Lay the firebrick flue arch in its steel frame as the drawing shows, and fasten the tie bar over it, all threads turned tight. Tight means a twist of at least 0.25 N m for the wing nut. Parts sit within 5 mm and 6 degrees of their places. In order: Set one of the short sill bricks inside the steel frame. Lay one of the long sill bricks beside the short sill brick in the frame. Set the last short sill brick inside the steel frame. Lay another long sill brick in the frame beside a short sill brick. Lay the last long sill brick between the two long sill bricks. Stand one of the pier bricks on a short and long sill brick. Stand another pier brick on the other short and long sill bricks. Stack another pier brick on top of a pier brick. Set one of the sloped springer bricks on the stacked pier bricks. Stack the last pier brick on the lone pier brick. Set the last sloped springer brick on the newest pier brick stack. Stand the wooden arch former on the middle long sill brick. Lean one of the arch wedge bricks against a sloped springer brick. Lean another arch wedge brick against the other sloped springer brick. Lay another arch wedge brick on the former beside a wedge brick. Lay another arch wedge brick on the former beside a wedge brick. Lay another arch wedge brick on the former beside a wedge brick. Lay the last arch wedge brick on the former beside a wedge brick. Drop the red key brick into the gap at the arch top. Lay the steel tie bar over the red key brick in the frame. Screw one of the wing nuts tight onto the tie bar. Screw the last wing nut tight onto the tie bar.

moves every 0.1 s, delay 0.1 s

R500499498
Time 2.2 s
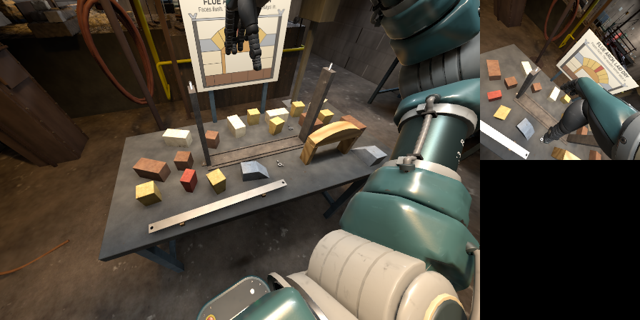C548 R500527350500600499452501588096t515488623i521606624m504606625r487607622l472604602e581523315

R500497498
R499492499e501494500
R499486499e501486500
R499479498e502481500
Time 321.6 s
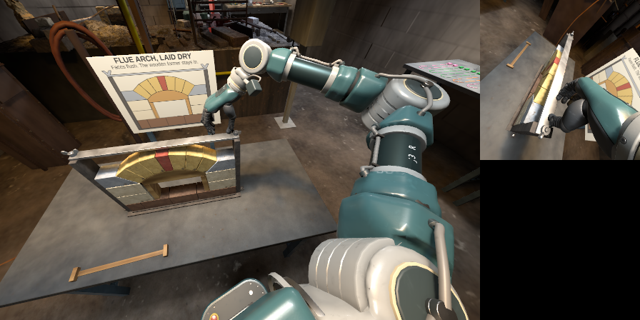C548 R485580354501600499400501491033t521524624i521572625m504573625r487572622l473574609e580542322

R515500504500490500500t494500500
R517500499500491499500t494497500
R517500493500491499500t495495501
R515500488500490500500t496492501
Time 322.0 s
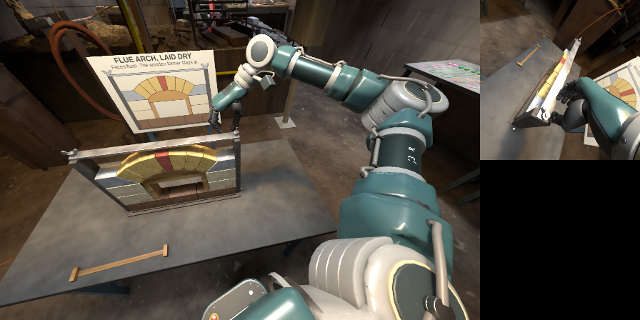C548 R492580355501600499403501475028t514530623i521572625m504573625r487572622l473574609e582543321

R511501483500490500500t498490501
R507501480500491499500t501490501
R502501480499491499500t505491501
R499501483499493499500t508495501e499496500
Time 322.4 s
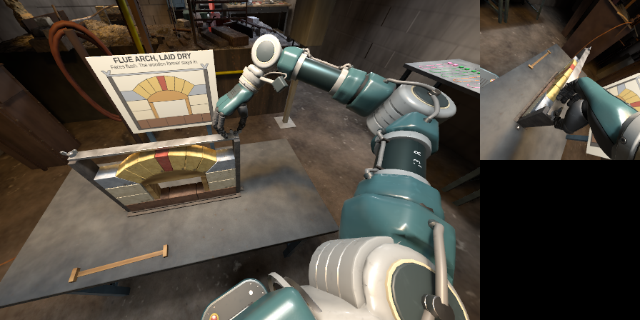C548 R494580350501600499407501463038t508520624i521572625m504573625r487572622l473574609e583544320

R498500489t509499501e499496500
R499499494500499500500t508503501
Rt506505500
Rt503506500
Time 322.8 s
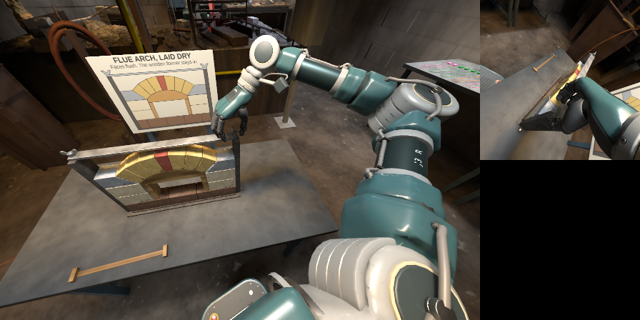C548 R494580347501600499409501459042t517515625i521572625m504573625r487572622l473574609e583543320

R500500499t501507500
R503499502t500508499
R506499504t499508499
R508499505
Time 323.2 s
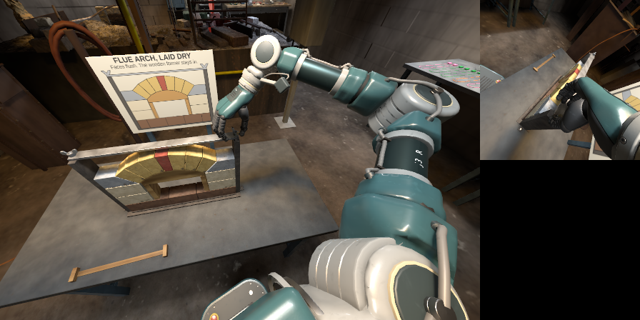C548 R495580348501600499409501459037t518520625i521572625m504573625r487572622l473574609e583543320

R507499504t498504499
R504499502t498499500
R502499500t498497500
hold
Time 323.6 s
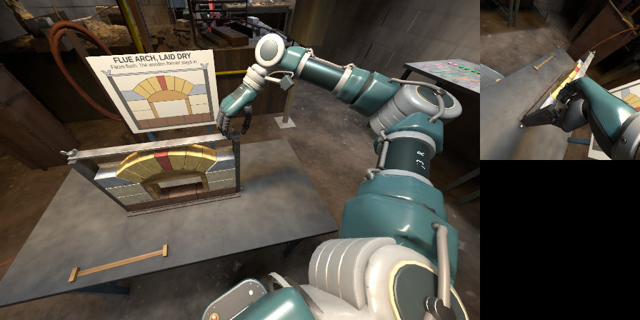C548 R498580350501600499409501459033t516524624i521572625m504573625r487572622l473574609e584544319

hold
hold
Rt501510500r500490500
Rt502520499r499489499
Rt502520499r500489499
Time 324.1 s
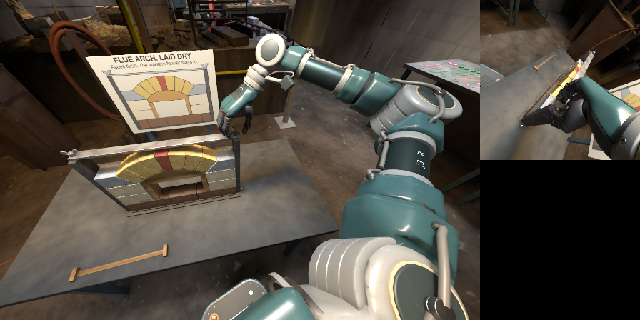C548 R498580350501600499409501459034t515523624i521572625m504573625r487571622l473574609e585544319

Rt502517498r501488497
Rt502520495r501489497
Rt503525491r501491498
Rt502525488
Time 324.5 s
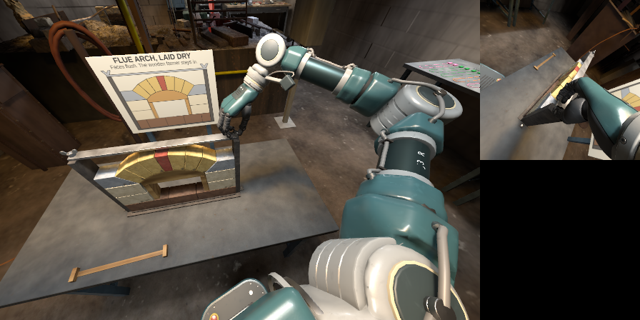C548 R498580350501600499409501459015t518542624i521572625m504573625r487555619l472574609e584544319

Rt500518491
Rt498505495
Rt495489503
Rt494482505
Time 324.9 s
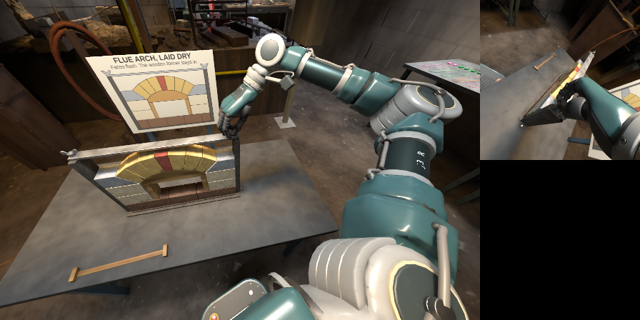C548 R498580350501600499409501459000t520563614i521573625m504573625r488550619l473574609e584544319

Rt492477508
R500500500500502499500t490469510
R498501499500513499500t493475507
R497501498500527500500t498488505
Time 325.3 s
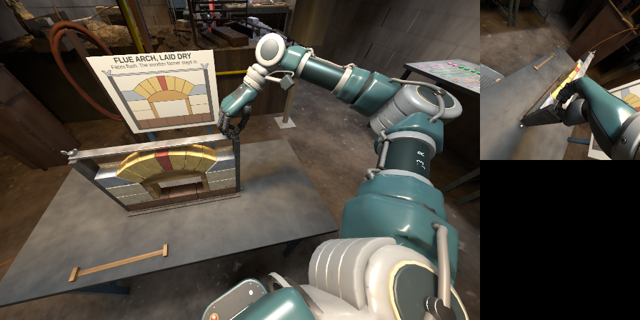C548 R498579350502600498409501459013t514544621i521572625m504573625r488550619l473574609e584544319

R497503499500539500500t501500503
R496501499500545500500t505512499
R494499498501547500500t506514497
R493498498501547500500t505515494r500500499e507494493
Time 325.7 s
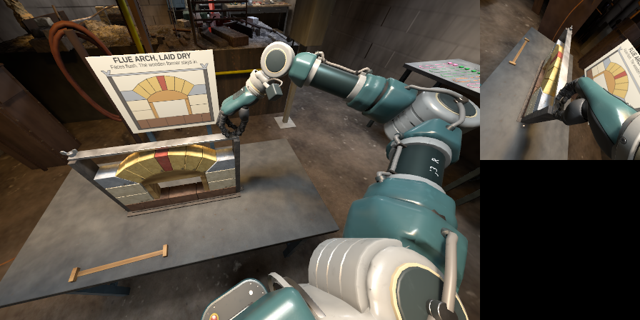C548 R496580350502600498401503510020t513537625i521572625m504573625r488550619l473574609e591545314

R494499499501546500500t504515493r501498498e499490499
R494499501501547500500t503515492r501496497
R494498502501548500500t502516492r501493496
R494498504501551500500t501517491r501490495
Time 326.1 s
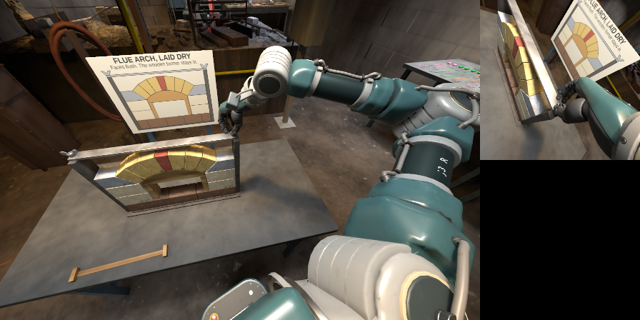C548 R494581351502600498437503577013t518545622i521572625m504573625r488553619l473574609e588540315

R495498505501555500500t501519490r501488495e463478522
R496498506501558500500t501522489
R498498507501558499500
R500499505501542499500t500509498r502492497
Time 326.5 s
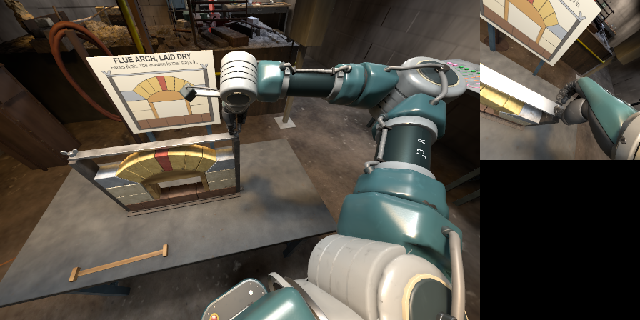C548 R493580353501600499501501600016t515541623i521572625m504573625r487556621l472575609e576533323

R501499501500520499500t502512497r503486493
R501500499r503486493
Rt503514496
Rt502513496r501491496
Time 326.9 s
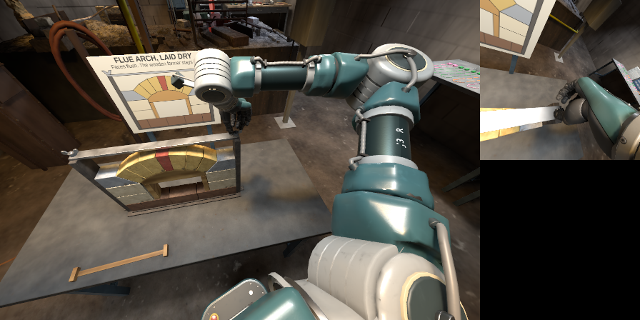C548 R494579355502600499537500593022t512536625i521572625m504573625r488559621l472575609e567531327

Rt501506499r500495498
R500499498t500499500r499500500
Ri500501500m500501500r499500500l500501500
Rt500498500i500502500m500502500r500501500l500503500
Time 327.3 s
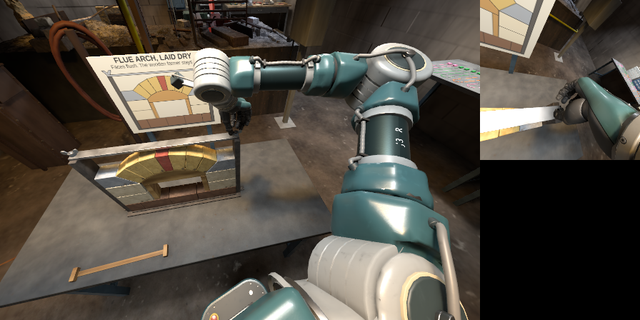C548 R494579354502600499538500593024t511534625i521573625m504573625r488561622l472575609e567531327

R499500498t500498500i500503500m500503500r500501500
Rt500496500i500505500m500505500r501503500l500505500
R498498499501499500500t502487499i500509500m500509500r500515499l501506500
R498496499t503480499i500514500m500513500r500520499l501510500
R500489496500499500500t503480499i500515500m500514500r500516500l500512499
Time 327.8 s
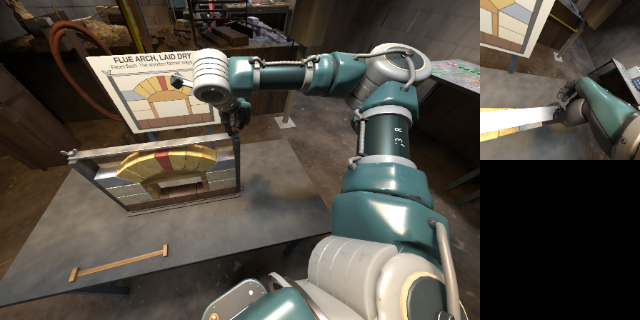C548 R493579354502600499537500593035t512529625i521579625m504579625r488566622l473581609e566531327

R503480494500499500500i500509500m500509500r500511500l500507499e506492495
R509470488500493500500i500502500m500502500r500505500l500504499e517490489
R516462480500485500500i500497500m500498500l500501500
R517459473500482500500i500496500m500496500l500499500
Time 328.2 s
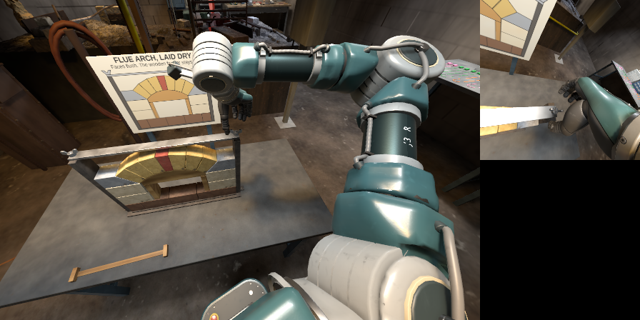C548 R495571352502600499533500594067t515510624i521592626m504591626r488584622l473591609e569527324

R514460469500484500500i500496500m500496500l500498501
R507466473500489500500i500496500m500496500l500497501
R503473482i500496500m500497500l499498500e507488491
R501484491499499499500m500498500l499499500e503488493
